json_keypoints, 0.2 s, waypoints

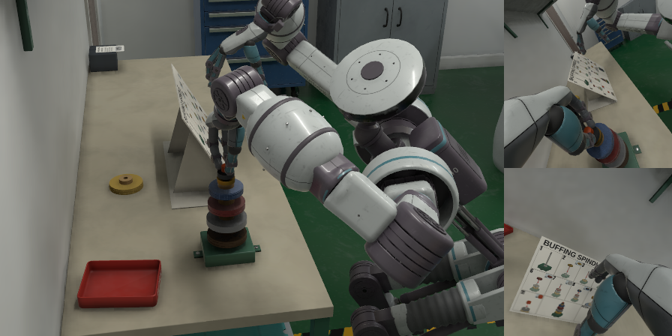R 590 -119 287, 0 0 -100, 100 0 0, 119, tips 21 -14 152, 30 130 154, 6 130 154. L 569 288 245, 0 0 -100, -50 87 0, 9, tips 22 -44 153, 34 -73 154, 8 -74 153. Camera 388 1635 961, 8 -88 -47, -100 -9 0
{"right": {"points": [589.9, -119.2, 407.0, 520.7, -119.1, 286.8, 659.7, -119.1, 287.2], "thumb": [21.3, -13.5, 151.9], "index": [29.9, 129.6, 153.6], "middle": [5.7, 130.1, 154.5]}, "left": {"points": [569.2, 287.8, 364.9, 562.1, 300.7, 244.9, 576.6, 275.5, 244.9], "thumb": [21.5, -43.8, 152.9], "index": [33.5, -72.7, 154.2], "middle": [8.3, -74.1, 153.5]}}

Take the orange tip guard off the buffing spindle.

{"right": {"points": [590.0, -119.2, 406.8, 520.8, -119.1, 286.7, 659.8, -119.1, 287.0], "thumb": [21.3, -13.4, 152.0], "index": [30.0, 129.5, 153.6]}, "left": {"points": [569.2, 287.5, 365.7, 564.3, 296.7, 245.7, 574.3, 279.4, 245.6], "thumb": [23.4, -65.3, 145.3], "index": [31.5, -63.6, 151.2], "middle": [8.3, -65.1, 149.5]}}
